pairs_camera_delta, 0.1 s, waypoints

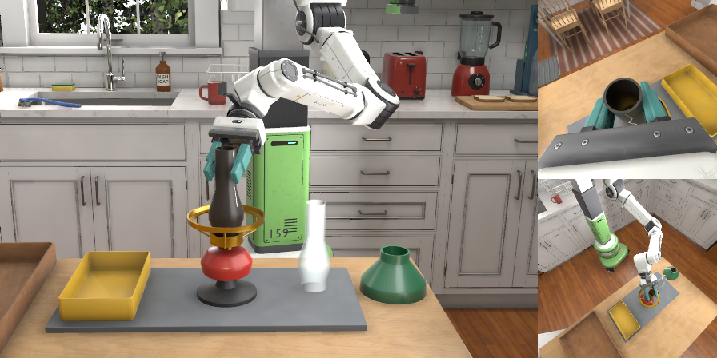R -83 -11 1233, -26 74 -62, -95 -8 29, 41. Camera 575, 1 -96 -27

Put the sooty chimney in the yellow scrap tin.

position x=-1 y=-19 z=-5 rotation rx=-0.2 ry=-0.6 rz=-0.2 grip=-10
